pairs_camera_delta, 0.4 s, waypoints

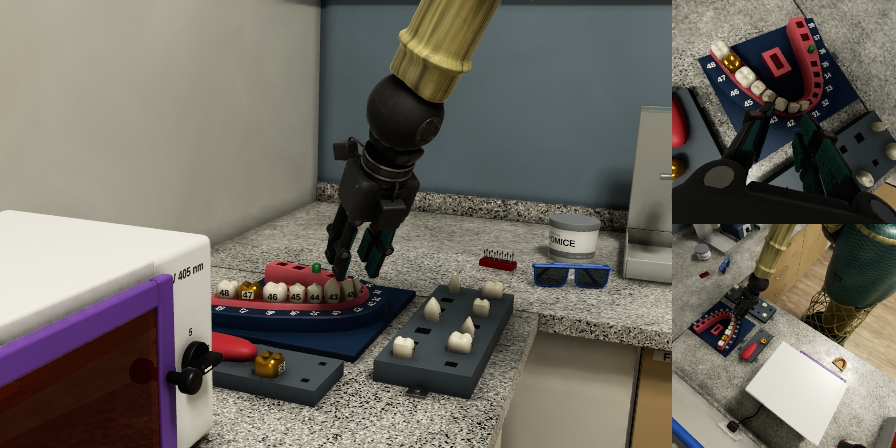R 24 43 973, -23 73 64, 92 -5 39, 35. Base. Camera 380, 2 -97 -23

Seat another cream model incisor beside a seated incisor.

position x=+108 y=+12 z=-28 rotation rx=-1.0 ry=+32.0 rz=+7.0 | base forward=+0 left=+0 turn_left=+0.0
